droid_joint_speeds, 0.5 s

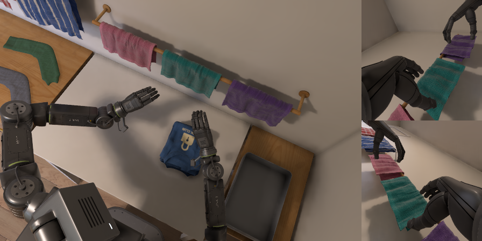R joints 19 33 -23 108 -45 11 56, 586 -112 1059, 90 38 -21, -3 55 84, 61, tips 12 3 105, 18 76 106, 3 76 105, -11 77 102, -24 78 91. L joints 72 54 -97 109 -83 -40 122, 584 93 1067, 91 -37 -21, 3 54 -84, 61, tips 12 -2 105, 18 -76 106, 3 -76 105, -10 -77 103, -23 -77 91. Torso joints 728. Base. Camera 118 -180 1999, 41 12 -90, 44 -90 8

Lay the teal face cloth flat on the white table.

[0.02, -0.45, 0.30, -0.35, -0.11, 0.63, -0.65, 0.24, 0.000, 0.000, 0.000, 0.000, 0.000, 0.000, 0.000, 0.000, 0.000, 0.000, 0.000, 0.000, 0.000, 0.000, 0.000, 0.01, -0.11, -0.08, -0.31, -0.56, -0.24, 0.08, 0.25, 0.000, 0.000, 0.000, 0.000, 0.000, 0.000, 0.000, 0.000, 0.000, 0.000, 0.000, 0.000, 0.000, 0.000, 0.000, 0.000, 0.000, 0.000, 0.000]
